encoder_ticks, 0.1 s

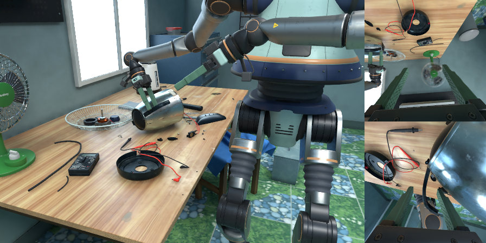R joints -54 27 68 70 83 -103 -162, -34 -532 142, 23 52 -82, -97 7 -22, 56. L joints 73 -7 -97 100 45 -40 36, 267 -283 327, 5 -81 -59, 100 6 -1, 80. Torso joints 335. Camera 983 -30 489, -88 -32 -34, -34 94 0
1437,2357,2818,2844,2992,874,199,56,2882,1971,944,3186,2563,1598,2452,80,335

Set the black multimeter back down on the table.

1436,2352,2818,2852,2992,875,203,56,2882,1971,945,3186,2563,1598,2453,80,335
